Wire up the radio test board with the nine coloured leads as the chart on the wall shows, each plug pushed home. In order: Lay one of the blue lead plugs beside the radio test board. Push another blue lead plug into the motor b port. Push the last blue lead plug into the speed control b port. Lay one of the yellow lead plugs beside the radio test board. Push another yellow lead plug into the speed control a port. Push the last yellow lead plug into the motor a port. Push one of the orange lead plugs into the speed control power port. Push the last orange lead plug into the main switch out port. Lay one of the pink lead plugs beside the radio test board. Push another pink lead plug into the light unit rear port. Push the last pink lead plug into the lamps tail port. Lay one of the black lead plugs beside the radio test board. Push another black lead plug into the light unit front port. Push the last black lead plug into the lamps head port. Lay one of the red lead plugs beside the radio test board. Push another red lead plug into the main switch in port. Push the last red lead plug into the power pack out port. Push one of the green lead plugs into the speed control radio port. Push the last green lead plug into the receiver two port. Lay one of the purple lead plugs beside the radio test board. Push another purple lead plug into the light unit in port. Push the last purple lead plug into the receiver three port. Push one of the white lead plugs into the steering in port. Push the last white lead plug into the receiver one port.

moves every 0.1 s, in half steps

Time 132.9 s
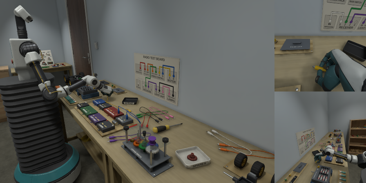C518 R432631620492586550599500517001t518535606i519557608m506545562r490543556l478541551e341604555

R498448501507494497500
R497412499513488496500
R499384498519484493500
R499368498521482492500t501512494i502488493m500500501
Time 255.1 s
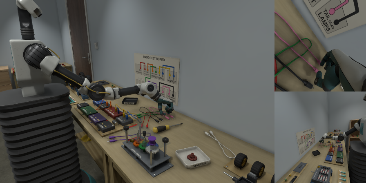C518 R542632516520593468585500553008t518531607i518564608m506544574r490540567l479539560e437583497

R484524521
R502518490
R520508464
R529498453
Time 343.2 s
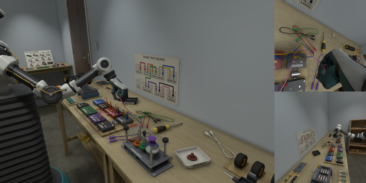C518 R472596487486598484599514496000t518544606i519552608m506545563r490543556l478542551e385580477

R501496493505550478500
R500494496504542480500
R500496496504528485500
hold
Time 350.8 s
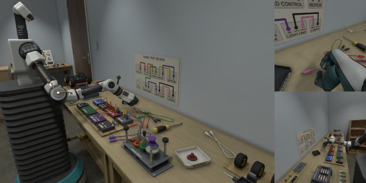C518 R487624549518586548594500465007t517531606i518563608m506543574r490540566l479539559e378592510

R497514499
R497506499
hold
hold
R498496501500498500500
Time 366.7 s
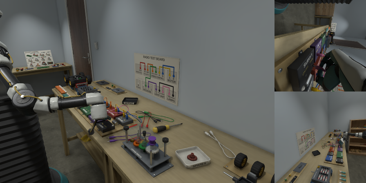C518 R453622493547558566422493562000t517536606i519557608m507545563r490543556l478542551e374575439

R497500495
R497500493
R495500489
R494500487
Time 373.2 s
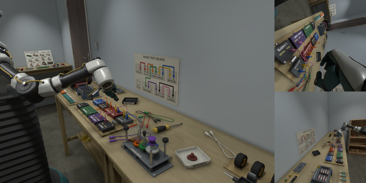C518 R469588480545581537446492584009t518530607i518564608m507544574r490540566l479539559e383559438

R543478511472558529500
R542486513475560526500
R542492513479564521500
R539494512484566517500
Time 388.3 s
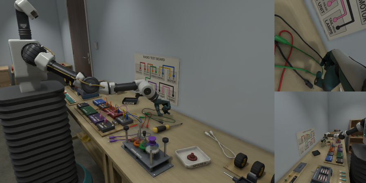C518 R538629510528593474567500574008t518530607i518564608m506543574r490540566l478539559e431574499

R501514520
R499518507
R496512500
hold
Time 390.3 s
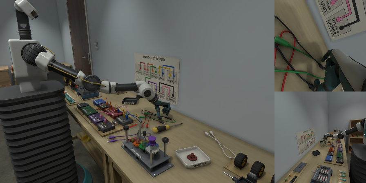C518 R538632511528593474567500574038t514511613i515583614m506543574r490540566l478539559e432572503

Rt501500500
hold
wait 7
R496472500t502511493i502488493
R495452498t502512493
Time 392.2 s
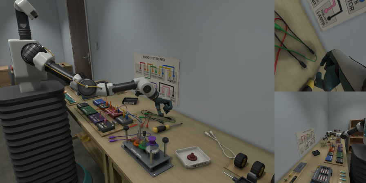C518 R538622494526593473571500570010t517529607i518564608m506543574r490540566l478539559e429574488

R496514497t500503498i501495498m500500499r500500499l501500499
R498520501t500501500i500499500m500501500r499500500l501500500
R496516500t500503499i500497499m500500499r500500499
R496504500t500500501i500502501m500500501r500500501
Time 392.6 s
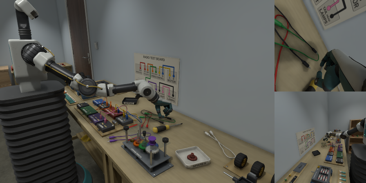C518 R538626494526593473572500570006t517531606i518562607m506543573r490540566l479539559e430574490

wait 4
Rr500500499
R496496502
hold
hold
hold
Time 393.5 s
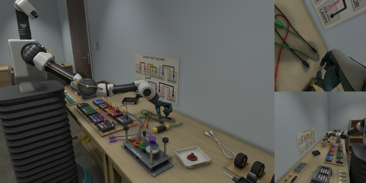C518 R538626494526593473572500570008t517531606i518563608m506543575r490540566l479539559e430574490

R485512516
R476530529
R471542536
R474534530
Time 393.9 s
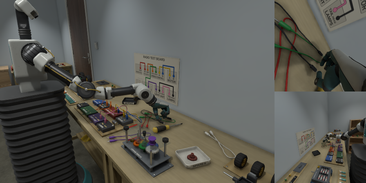C518 R534632499526593473572500570008t517531606i518563608m506543575r490540566l479539559e427579491

R481530520502500499500
R490522507
R498512496
R502502495
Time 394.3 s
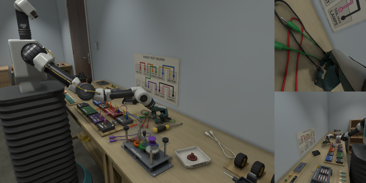C518 R533637500526593474572500570008t517531606i518563608m506543575r490540566l479539559e425581492

hold
hold
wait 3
R497496499
hold
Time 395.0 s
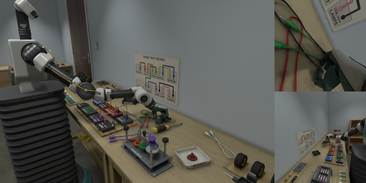C518 R533637500526593474572500570008t517531606i518563608m506543575r490540566l479539559e426580492

R497494499
hold
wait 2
R496500502t500505500i500495500
R496502502
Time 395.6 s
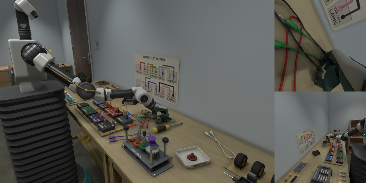C518 R534637499526593474572500570008t517531606i518563608m506543575r490540566l479539559e426580492

R496502502i500495500
Rt500502500i501495500
Rt501502498i501495498m500500499
Rt502512492i503486492m500500497r500501498l500500498
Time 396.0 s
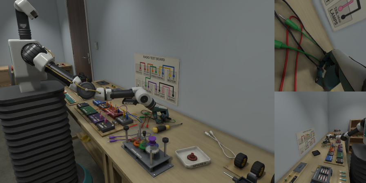C518 R534637500527593474572499570001t517534607i519558608m506543574r490540566l479539559e426580493

Rt503522485i505479485r500500497
Rt503524484i505477483m500500497r500500497l500500497
Rm500500497r500500497
Rt503521487i505479486m500500497r500500497l501501498
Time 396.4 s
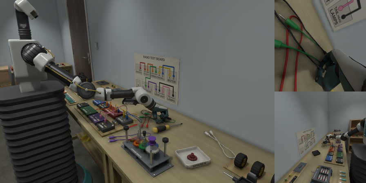C518 R534637500526593474572499570000t518536605i519557607m506543570r490540562l479539556e426580493

R496496500t503523485i505477484m500500497r500500497l501501498
R496492500i505477483m500500497r500500497l500501498
R495484498t503524484m500500497l500500498
R496476500t503521487i505479486m500500497r500501497l500500498
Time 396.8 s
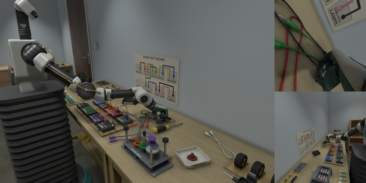C518 R534637500526593474572500570000t518536606i519557608m506544566r490540559l479541553e426580492

R496464500t502517490i504483489m500500497l500501498
R496458502t501512493i503487492m500500497r500501497l500501498
R497468499t501512494i503487493m500501498
Rr499501499l500501499
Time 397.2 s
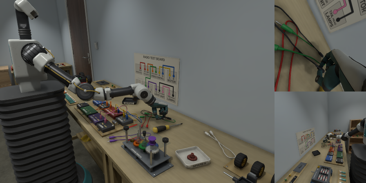C518 R534631499526593474572500570000t518536606i518557608m506544563r491541556l478541551e425580490

hold
R496496502
hold
hold
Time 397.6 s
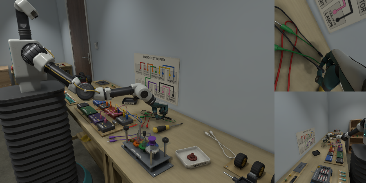C518 R534631499526593474572500570000t518536606i518557609m506544562r490542556l478542551e425580490

hold
hold
hold
hold
R496462500
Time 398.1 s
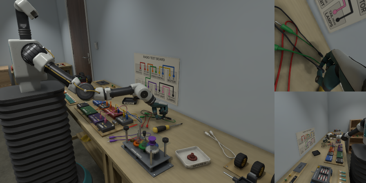C518 R534631499526593474572500570000t518536606i518557609m506544562r490542556l478542551e425580490

R496428500500498500500
R497390499t502514492i503486491r500501500
R497374499497498499500t502512493i503488492m500501500
R498358501497498499500t502514492i503486491
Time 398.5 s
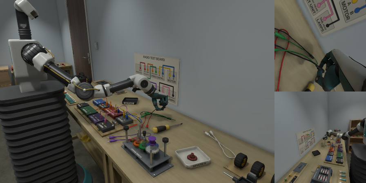C518 R534613499527593473571500571000t518536606i518556609m506545562r490542556l478542551e426578485

R496358502t502516491i504484490
R496356502500498500500t501514493i503487492r500501500
R496358500t501513493
R496356500t501512493i503488492
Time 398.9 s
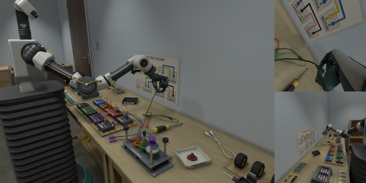C518 R533585500528592473570500572000t518536606i518556609m506545562r490543556l478542551e432570485

R496354500501502497500
R496356500503502496500
R496356500502502495500
R496356500502504490500
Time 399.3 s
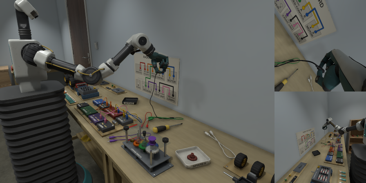C518 R533560499529592474570498571000t518536606i518556608m506545562r490543556l478542551e439556490

R494356501504506485500
R491362500508506476500
R489374501509504467500
R487402504510500466500
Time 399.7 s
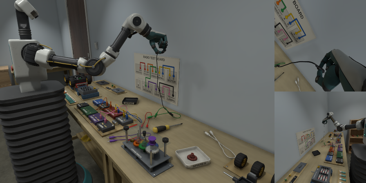C518 R533529499543587477572483568000t518536606i518556608m506545562r490543556l478542551e442546493

R481438516509494472500t502515492i503486491
R462456540508484474500t502517490i504483489
R441460566508474476500t502520488i504481487
R422468588509466482500t503522486i505479485
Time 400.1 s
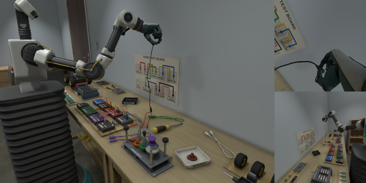C518 R527519507560579487560466572000t518536606i518556608m506545562r490543556l478542551e440552488

R413478601508462489500t503524484i505478483
R413488606505462496500t504525483i506477482
R412494609502462499500
R411496611501460502500t504524483
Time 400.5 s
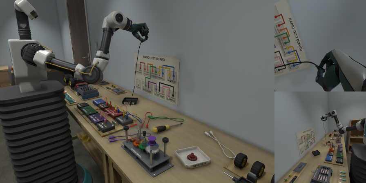C518 R511516527566575505538461584000t517537606i518557608m506545562r490543556l478542551e438557489

R413498610499462503500
R418498601498464501500
R425496594499468498500
R434496580499472498500
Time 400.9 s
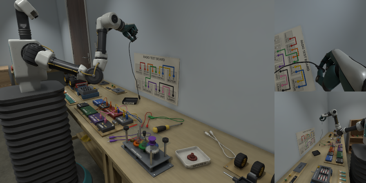C518 R494516548562575520517462591000t517537606i518557608m506545562r490543556l478542551e437561501

R446496563499478498500t504522485i505478483
R467496538t503518489i504481487m500500499r500500499
R486496513500494500500t502514492i503485490r500501498l500500499
Rt502511494i502488492r500501499
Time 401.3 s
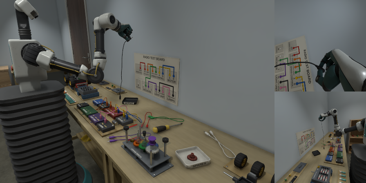C518 R487516557561575526507462592000t517536606i519557609m506545562r490543555l478542550e436562509

hold
Ri500487492m500500501r500500501l500500501
hold
R495496504
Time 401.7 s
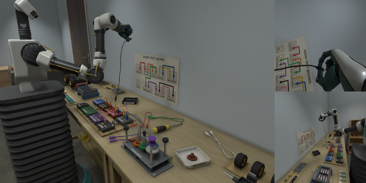C518 R488516557560575527507462592000t516536606i523556609m506545562r490544555l478542550e436562509

R495498504
hold
R496498502t504512494
hold
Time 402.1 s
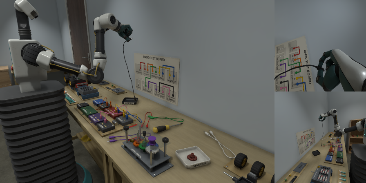C518 R488516557560575527506462592000t517536606i522556609m506545562r490544555l477542551e436562509

R496496502
hold
hold
hold
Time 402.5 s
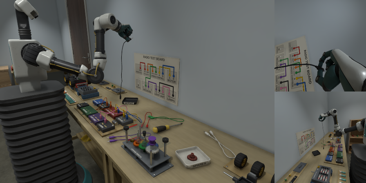C518 R488516558560575527506462592000t517536606i522556609m506545562r490544555l477542551e436562509

hold
Rt504512494 B500504500
B500513500
B500524500
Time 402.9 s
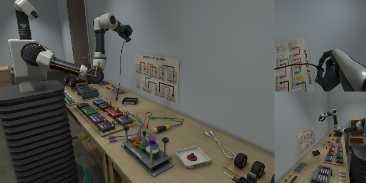C518 R487517558560575527507462592000t518536606i522556609m506545562r490544555l477542551e435562511

B500535500
B501546500
B501555500
Rt504512494 B501560500
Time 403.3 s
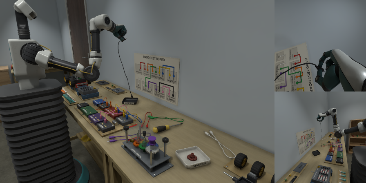C518 R476516575560575527506462592000t518536606i522556609m506545562r490544555l477542551e424562528

B501565500
B501566500
B500568500
B500565500
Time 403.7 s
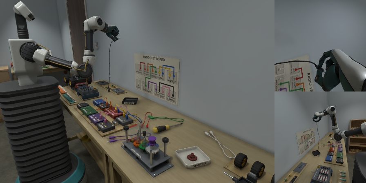C518 R462516595560575527506462592000t519536606i522556609m506545562r490544555l477542551e409562550

B501561500
B501554500
B500546500
B500538500
